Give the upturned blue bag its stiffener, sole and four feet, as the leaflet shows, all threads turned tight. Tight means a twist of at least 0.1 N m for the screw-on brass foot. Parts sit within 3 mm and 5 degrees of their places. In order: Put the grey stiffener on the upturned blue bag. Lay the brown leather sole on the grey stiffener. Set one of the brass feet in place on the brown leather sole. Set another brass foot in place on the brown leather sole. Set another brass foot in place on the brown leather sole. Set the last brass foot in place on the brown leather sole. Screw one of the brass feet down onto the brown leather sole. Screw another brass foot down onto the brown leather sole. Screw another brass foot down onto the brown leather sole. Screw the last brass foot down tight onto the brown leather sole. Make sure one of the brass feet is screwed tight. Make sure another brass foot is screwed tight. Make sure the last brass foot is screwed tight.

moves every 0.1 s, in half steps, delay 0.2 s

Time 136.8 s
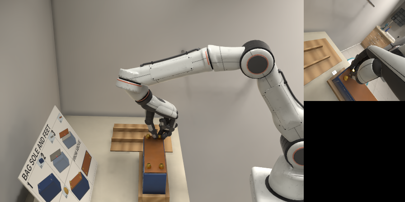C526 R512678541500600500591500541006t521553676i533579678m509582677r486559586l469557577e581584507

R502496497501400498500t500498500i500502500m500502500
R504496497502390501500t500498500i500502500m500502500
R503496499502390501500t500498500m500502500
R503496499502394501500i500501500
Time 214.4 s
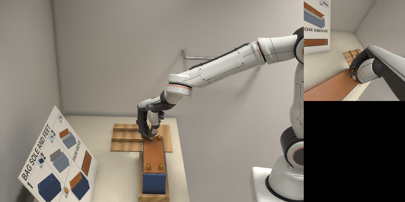C526 R502679540500600500447500585007t520554676i534581678m509582678r486558592l470556582e618570501

R496502503500602500500
R498502503499604497500
R499504502499606497500
R499504502499608497500
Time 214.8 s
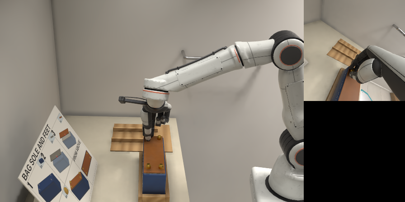C526 R501678540499600500516500599006t520553676i534580678m509582678r486558590l469556581e601574501

R499504502498594499500
R499504502498556499500
hold
hold
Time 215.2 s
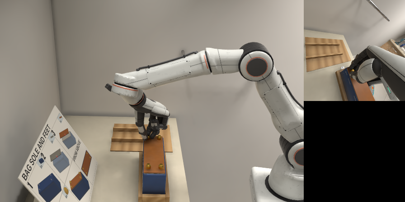C526 R501678541499600500576500565006t520554676i534580678m509581678r486558590l469556581e580585504

R502500501t503505498r500500499l501500499
R502496501t501502500i500499500m500499500
R502496501t500499500i500501500m500501500r500500501l500500501
R502496501i500501500m500501500r500500501l500500501
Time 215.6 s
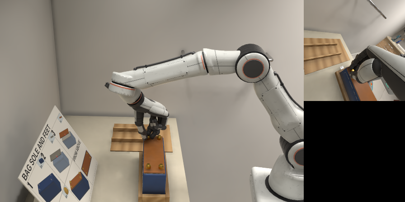C526 R501678541500600500578500563006t521554676i534581678m509581678r486558589l470556581e577587504

R502492501t499498500i500502500m500502500
R503486499t500497500i500503500m500503500
R503472495500496500500t500494500i500505500m500505500
R504460484500486500500t500492500i500507500m500506500r500500502l500499502
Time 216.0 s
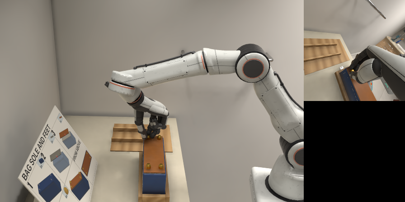C526 R501677541500600500578500563009t521552676i534582678m509583678r486558590l469556581e578587504

R505468455500458500500
R507488426502432501500r500500503
R508498420502418501500t501498500r500499502l501500502
R510498425500412500500
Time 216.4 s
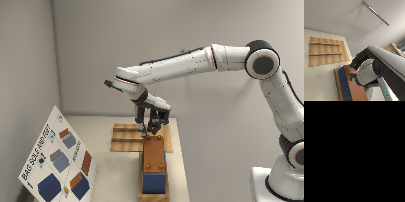C526 R501671534500600499562500578023t521544676i534589678m509589678r486558592l469555583e583583502

R509498431500412500500
R508498436500412500500
R508498436500412500500
R509498431499412502500
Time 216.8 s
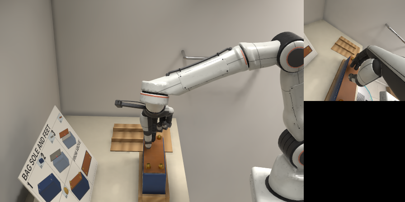C526 R502671518501600500502500600025t521543676i534590678m509589678r486557594l470556585e602574496

R508498429499416502500
R509498427499422502500
R508498440499442502500
R506498457496462503500
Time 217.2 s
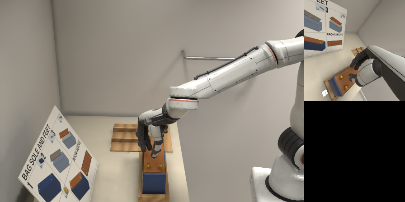C526 R503672503501600501440500580025t522543676i534590678m509589678r486557594l470556585e620570497

R504498477496480503500
R502498492497494501500
hold
hold
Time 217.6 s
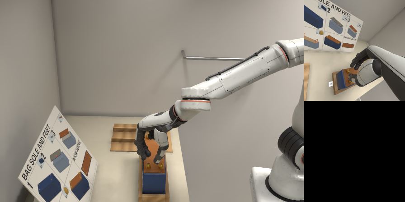C526 R504671495500600501423499563025t522543676i534590678m509589678r486557594l470556585e627569498

hold
R496510495
R490522490t500502500i500497500m500497500
R492530493t500504500i500495500m500495500
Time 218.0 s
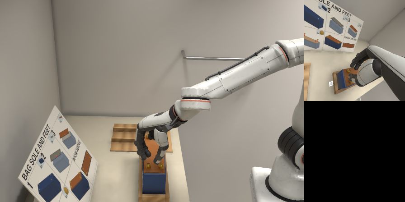C526 R504672494500600500423500563025t522543676i534590678m509589678r486557594l470556585e627569498

R497528498t500504500i500495500
R502518501t500504500i500495500m500495500
R502508501t500504500i500495500m500495500
R502504501i500495500m499500500
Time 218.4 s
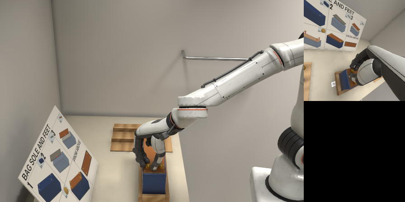C526 R503678493500600500423500563017t522547676i534585678m509585678r486557594l470556585e623569497

R502504501500508500500t500504500i500494499m500501499
R500504500500542500500t500504500i500496500
R498504499500578500500t500504500i499499500
R498502499500596500500t501505499i499497499m500498500
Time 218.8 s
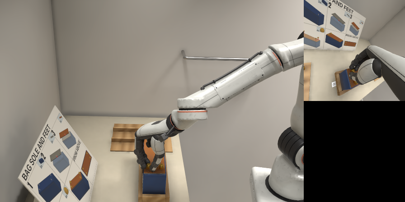C526 R503678493500600500427500568011t521550677i534580678m509585678r486557594l470556585e622570497

R500502500500600500500t502514495i498493497m499492497r499501497l500500497
R499502502498606499500t503523491i497488495m499487495r500500496l501500496
R499502502499608497500t503525490i497487495m499487494r500500496
R501502503499614497500r500500496l501501496
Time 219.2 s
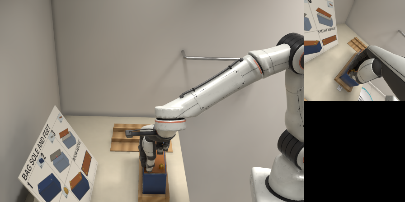C526 R502679493499600500489500599007t521553676i534578678m509584678r486557592l470556583e605573490

R501504503499616497500m499487494r500500496l501501496
R502504501497602498500t502516495i498492498m500491497r500500498l501500498
R504500500497558498500t500504499i499499500m500498500r500500502l500499502
R504496500498506499500t500499500i500502500m500501500r500500503
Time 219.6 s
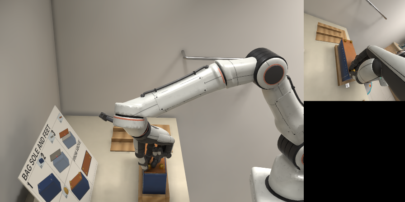C526 R501678493499600501567500575005t521554676i534576677m509584677r486557587l470557578e582584487

R505496498498444499500t500499500i500503500m500501500
R505494498500400500500t500499499i500503499m500502499
R505494498502386501500t500498500i500503500m500503500
R505494498502384501500
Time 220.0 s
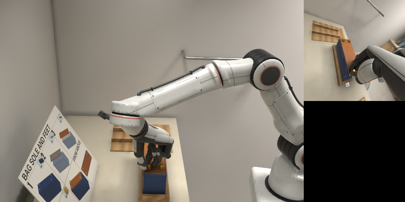C526 R501678493500600500558500582010t522551676i534580678m509585678r486557590l470556581e581585487

R505494498502390501500t499499500m500501500
R504494500502396501500m500499500r499500504l500500504
R504496500502396501500t500504500i500496500m500496500
R506498501501400503500t500503500
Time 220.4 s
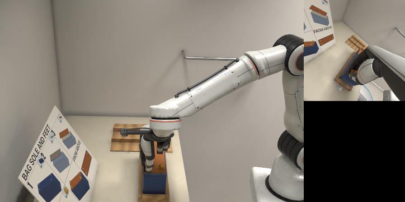C526 R502678493501600500477500597014t521550676i534582678m509588677r486557590l470556581e602574490

R505498503501422503500t500498500i500496500m500496500
R505502503501460503500i500495500m500496500
R502504501499508502500t500508498i499496499m500497499r500500499l501500499
R502504501497556501500t502519495i498492497m500493497r500500496l501500496
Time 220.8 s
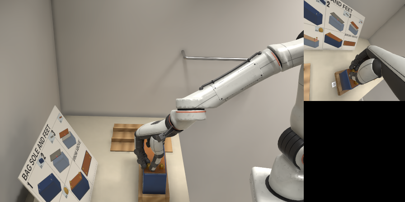C526 R502678493501600501424500565010t522549676i534579678m509584678r486557594l469555585e621570496

R500504500499588502500t502518495
R500502500500598500500t502517495i498492497m500492496r500500496l501501496
R499502502501602498500t502517495m499491496r500500496l501501496
R499504502499606497500t502518495i498491497r500501496
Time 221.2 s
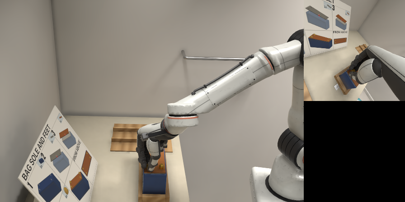C526 R502679493499600500460500591006t521553676i534577678m509583678r486557590l470556581e614571494

R499504502499610497500t502519494m499490496r500501496l500501497
R501504503499614497500t502519493i497490496r500501497l500501497
R501504503498616499500r500501497
R502502501497588498500t501509497i499496498m500495498r500500499l501500500
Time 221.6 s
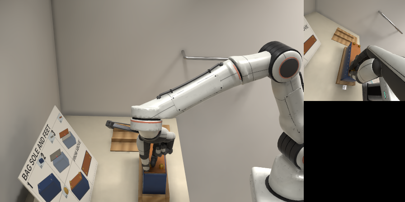C526 R502678493499600500538500593005t521554676i534576678m508583678r486557585l470557577e592579487

R504500500497538496500t500499500i501500500m500499500r500500502l500499502
R505498498499478497500i500501500m500501500
R505496498500422500500t500499500i500502500m500502500
R505494498500392500500t500499500i500502500m500503500l501500500
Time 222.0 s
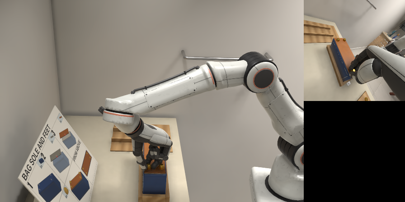C526 R501678493500600500576500565007t521552676i535577678m508584678r486557585l469557577e577588488

R505494498500386500500t499497500i500503500m500504500
R503494499502388501500t499497500i500503500m500502500
R504496500502390501500t499497500m500500499
R504496500502396501500t500504500i499495500m501496500r500500508l500499507
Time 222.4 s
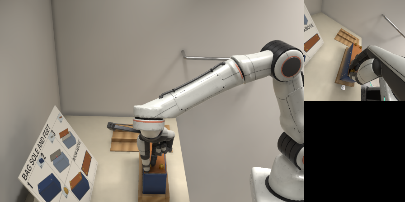C526 R502678493501600500510500600013t521550676i535581678m508587678r486557586l470557578e593578487

R506496501501398503500m501495500
R506496501501404503500
R505500503501436503500t500499500i500497500m500495500
R503504502t500507498i499495498m500497499r500500499l501500500
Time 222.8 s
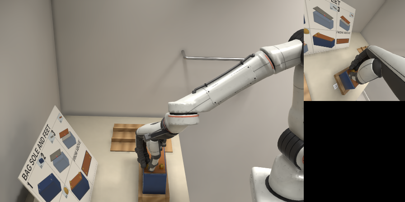C526 R502678493501600500444501583010t521550677i534578678m509585678r486557592l469556583e615571494

R502504501499528502500t501518494i498490496m499493496r500500496l501500497
R502504501497572501500t502528490i497487494m499489494l501501496
R500504500499594502500i497487495m499488494r500500496
R499502502500600500500r500500496l501501496
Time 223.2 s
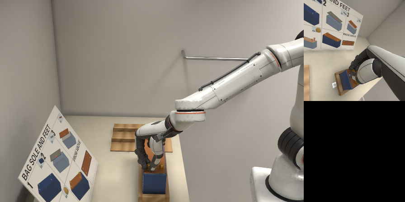C526 R502678493500600500435500576006t522552676i534576678m509583678r486557591l470556583e620570496

R499502502501604498500r500500496
R499504502499610497500r500500496l501501497
R502504501499612497500m500487494r499501496l500501497
R502504501498616499500
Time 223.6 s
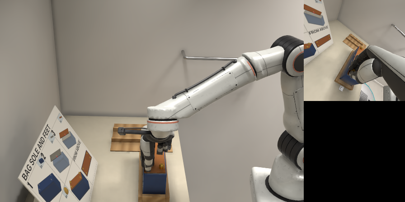C526 R502678493499600500505500600004t522554676i534574677m509583677r486557587l470557578e601575489

R502504501498610499500r499501496l500501497
R502504501497568496500
Rr500501497l500501497
R504502500498504499500
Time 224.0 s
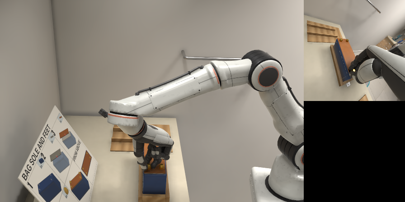C526 R501678493499600501571500571004t522554676i534574677m509583677r486558583l470558575e580586487

Rr500502498
hold
Rt502518494i497492497m499490496
R504500497t500506498i499497499m500496499r500499500
R504498497500492500500t500499500i500501500m500501500r500499501
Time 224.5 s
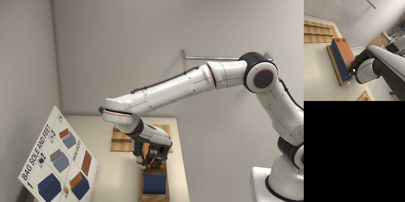C526 R501678493500600500578500562004t522554676i534574677m509583677r486560580l469559572e577588488

R505496498500450500500t500499500i500501500m500501500
R505496498500406500500t500498500i500501500m500502500
R505494498500388500500t500498500i500502500m500502500
R505494498502386501500t499497499i500503499m500504499
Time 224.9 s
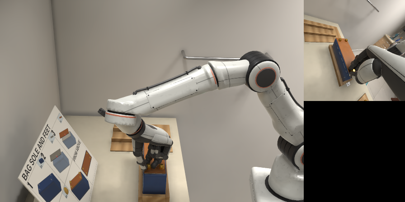C526 R501678493500600500567500574008t522552676i535576678m509585678r486559580l469559572e580586487

R504496497502392501500t499497500m500502500
R505496498502394501500t499499500i499501500m499500500r500499503l500499503
R504494500501398503500t500503501i499497501m500496501r500498513l501496512
R505496503501398503500i499497501m500495500
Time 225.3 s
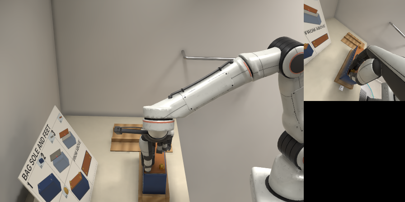C526 R502678493501600500491500600014t522549676i535579677m509588677r486559580l469559572e601575489

R505498503501414503500t500504500i499495500m500495500
R506502501499450502500t499500500i500499500m500494500
R503504502499498502500t499502499i500498499m500499499
R502504501499548502500t500512496i498493497m500495497r500501498l500501498
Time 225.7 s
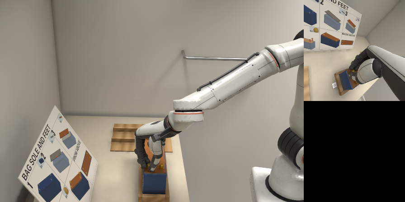C526 R502678493501600501427500568010t522550677i534578679m509584678r486557593l470555584e620570496

R500504500499582502500t502523492i497488495m499491495r500500496l501501496
R498502499500600500500t503528490i496486494m499487494r500500496
R500502500501604498500i497487495r500500496l501501496
R500502500499606497500t504525491r500500496l501501497
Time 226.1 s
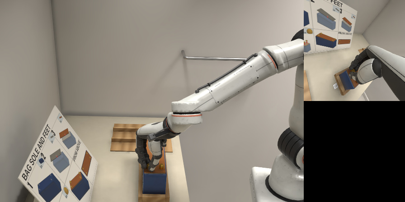C526 R502679493499600499447500585006t521552676i534576678m509583678r486557591l470556583e615571494

R502504501498610499500r500500496l501501497
R501504503498614499500m499486494r500501496l500501497
R501504503499616497500
R502502501497598496500t502514496i498493498m500492497r500500499l500500499
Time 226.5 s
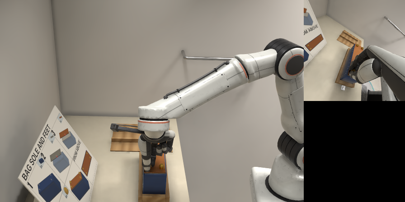C526 R502678493499600500524500597004t522554676i534575678m509583678r486557586l470557578e593578487

R503500499497550498500t500501500i500499500m500499500r500499502l501499501
R504498500498490499500t500499500i500501500m500501500
R505496498500432500500t500499500i500501500m500501500l501500502
R504494497500396500500t500499499i500502499m500502499l500500501
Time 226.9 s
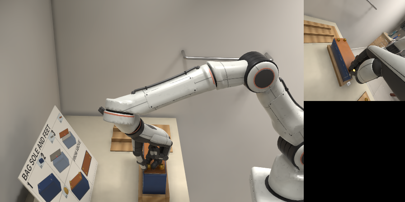C526 R501678493500600500578500563005t522553676i534576678m509584678r487557585l470557576e577587488

R504494497501386498500t499498499i500502499m500503499
R505496498502388501500t499497499i499503499m500504499
R505496498502392501500t499497500m500502500
R506494501502394501500t500501501i499499501m501498501r499500508l500498507
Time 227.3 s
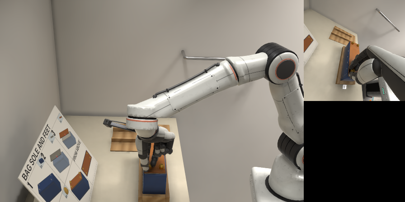C526 R502678493501600500523500597010t522551676i535579678m508586677r487557586l470557578e592579487

R504496500501398503500i500497501
R506496501499400502500t500503500i500496500m500496500
R505498503501428503500t500499500i500494500m500495500
R503502502500468504500t500499500i500499500m500495500
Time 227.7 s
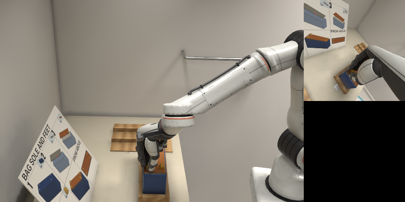C526 R502678493501600500448500585012t521549676i534580678m509586678r486556592l470555583e614571494

R502504501499518502500m500495500
R502504501499566502500t500506499i499495498m500498499r500500499l501501499
R500504500499592502500t501516495i498489496m499494496r500500496l501501497
R499504497500600500500t503526491i496485494m499489494l501501496
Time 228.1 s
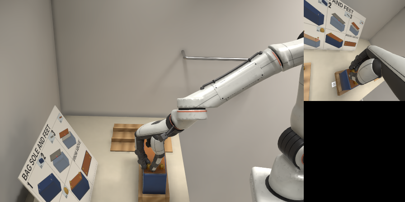C526 R502678493500600500428500569010t521549677i534579679m509582679r486557594l469555585e621570496

R498502499499604497500t504526490i496486495m499488494r500500496
R500502500499608497500m499487494r500500496l501501496
R501502503499612497500r500500496
R501504503499612497500r500501496l501501497
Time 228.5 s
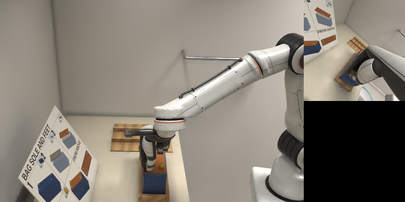C526 R502679493499600500491500600005t520552676i534575678m509582677r486557590l470556581e602574489

R502504501497614498500t504520493i497489495m500489495l500500498
R502502501497578498500t502508497i499495498m500495498r500500499l500500499
R503500499t500499500i500501500m500500499r500499502l500500502
R504496497498466499500t500499500m500501500
